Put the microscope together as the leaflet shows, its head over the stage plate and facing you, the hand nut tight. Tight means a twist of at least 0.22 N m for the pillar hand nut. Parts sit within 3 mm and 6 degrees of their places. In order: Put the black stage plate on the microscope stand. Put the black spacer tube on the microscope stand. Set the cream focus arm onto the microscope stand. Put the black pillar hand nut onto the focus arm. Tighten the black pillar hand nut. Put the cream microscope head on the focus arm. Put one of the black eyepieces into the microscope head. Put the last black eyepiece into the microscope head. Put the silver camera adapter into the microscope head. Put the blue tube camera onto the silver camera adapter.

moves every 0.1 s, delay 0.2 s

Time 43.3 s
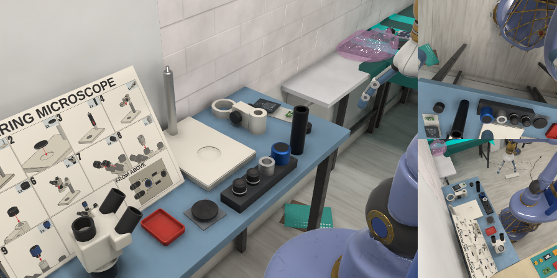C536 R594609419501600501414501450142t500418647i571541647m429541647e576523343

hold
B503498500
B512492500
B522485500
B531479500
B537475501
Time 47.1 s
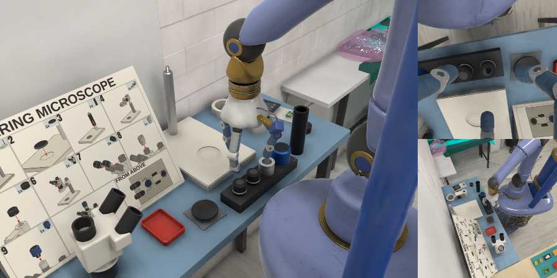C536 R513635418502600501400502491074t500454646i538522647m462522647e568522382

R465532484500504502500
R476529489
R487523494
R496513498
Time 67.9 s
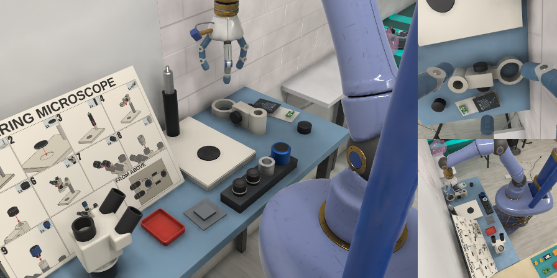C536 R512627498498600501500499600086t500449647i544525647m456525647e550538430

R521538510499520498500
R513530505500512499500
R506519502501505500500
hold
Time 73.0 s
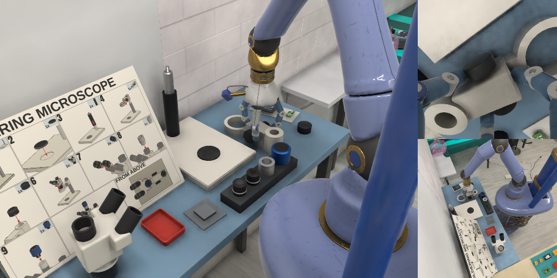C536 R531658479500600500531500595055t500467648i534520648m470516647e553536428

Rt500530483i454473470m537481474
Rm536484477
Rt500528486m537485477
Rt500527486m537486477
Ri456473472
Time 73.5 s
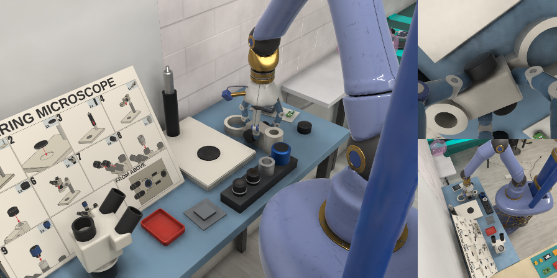C536 R531658479500600500531500595048t500472645i533519646m474512645e553536428

hold
Rm538487477
R500493500
R500483500500498500500m538489477
R499476500500493500500i457474473m538489477
R498473500500487501500
R498475501500483501500
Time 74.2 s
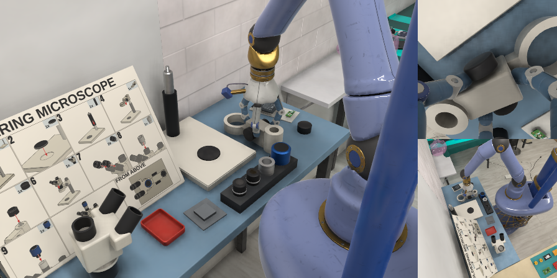C536 R531655479500600500530500595048t500472645i533519646m474512645e553535426

R498479500500482500500
R497482500500482500500t500526487m538489477
R497482500500482500500
R497482500500482500500
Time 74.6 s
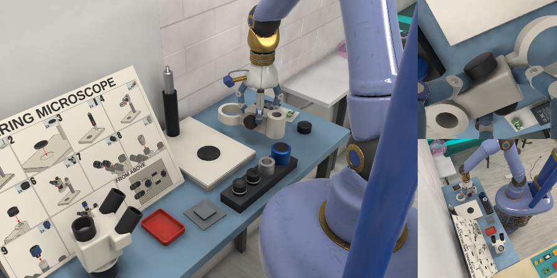C536 R529645479500600500504500600048t500472645i534519646m474513645e557531421

R496482500500482501500t500525488m538490477
R496483499500482501500
R496483500500482500500i457473473m538491478
R495482500500482500500
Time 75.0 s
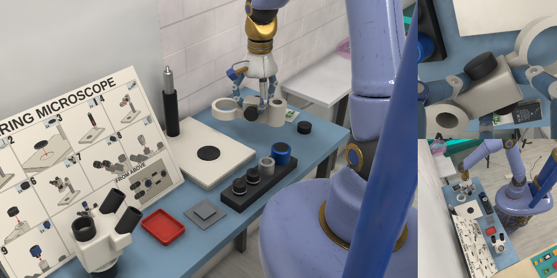C536 R528638479500600500479500598048t500472645i534519646m474513645e558530418

R495482500500482500500
R495483500500483500500
R495483500500483500500t501524488m538492478
R494483500500482501500
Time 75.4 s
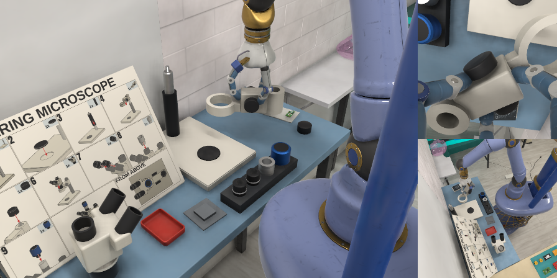C536 R526631479500600500453500588048t500472645i534518646m475513645e559529416

R494483499500482501500
R494483499500482500500
R493484499500482500500
R493484500500482500500t501523489i455476472m537492479
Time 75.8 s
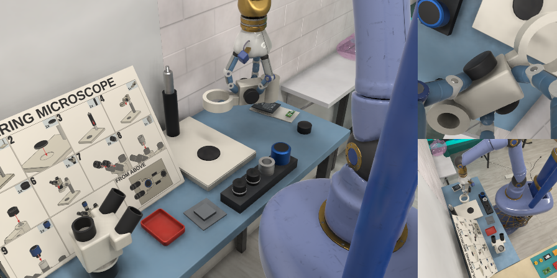C536 R524624478500600500431500572048t500472645i535518646m476514645e560528414

R493484500500482500500
R492484500500482500500
R492484500500482500500
R492484499500482501500t501523489m536493479
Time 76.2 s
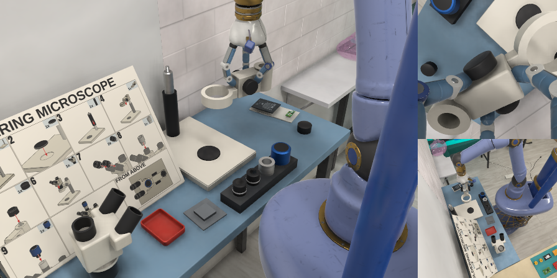C536 R520618478501600501413500550048t500472645i535518646m476514645e560528413

R492484499500483501500t501522490
R491484500500483500500
R491485499500482500500
R491485499500482500500
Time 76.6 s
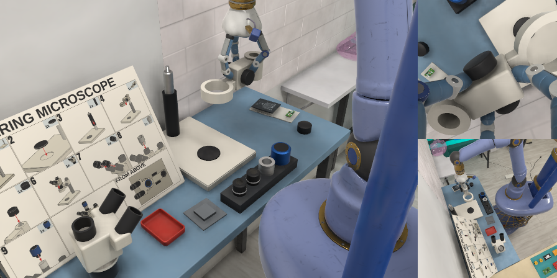C536 R517611478500600501403500524048t500472645i535518646m476514645e560527412

R491485499500482500500
R490486499500482500500t501522490i454477472m536494480
R489486500500482500500t501521490e501502505
R489486500500482500500t501521491
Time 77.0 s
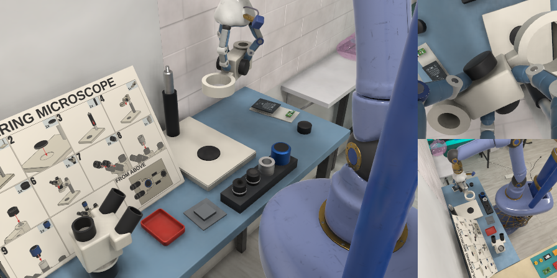C536 R513605478501600501400501496048t500472645i536518646m476514645e559528413

R489487499500482501500t501521491
R489487498500482501500t501521491
R489487499500482500500t501521491
R488488500500482500500t502521491i454477472m535494481
